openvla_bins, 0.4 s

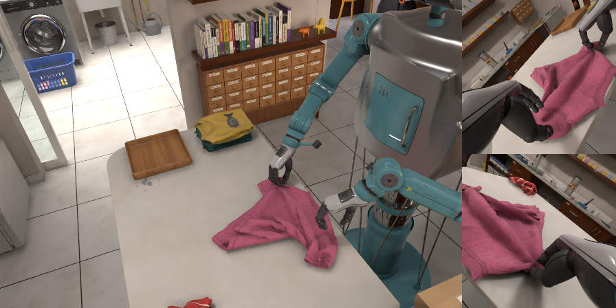R 184 102 1280, 15 86 49, -87 35 -34, 0, tips 16 43 122, 17 57 125, 4 52 123. L 298 198 1040, 3 77 63, 100 -6 2, 39, tips 15 -20 124, 21 -74 125, 4 -74 125. Base. Camera 899, -7 -79 -61

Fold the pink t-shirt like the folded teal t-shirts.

128 128 128 128 128 128 0 128 128 128 128 128 128 128 128 128 131 140 154 145 131 122 106 128 128 128 128 128 128 128 128 128 128 128 128
